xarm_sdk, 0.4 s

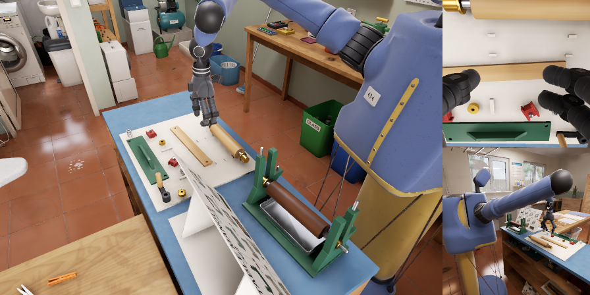R 660 -294 1028, 3 0 -100, -19 98 0, 68, tips 0 -54 177, 15 38 167, -15 36 165. Base. Camera 831 580 1595, -21 -75 -62, -96 27 0
arm.set_servo_cartesian([660.1, -294.2, 1028.1, -179.9, 1.7, -168.8])
arm.set_gripper_position(381)
arm.move_thumb(0.0, -54.0, 176.7)
arm.move_index(15.2, 37.6, 167.1)
arm.move_middle(-15.2, 36.0, 165.2)
base.move(0.0, 0.0, 0.0)

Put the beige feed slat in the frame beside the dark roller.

arm.set_servo_cartesian([682.5, -301.9, 1011.2, -181.2, 1.7, -201.2])
arm.set_gripper_position(254)
arm.move_thumb(0.0, -34.6, 158.7)
arm.move_index(15.2, 31.9, 160.3)
arm.move_middle(-15.2, 31.7, 160.4)
base.move(0.0, 0.1, 0.0)
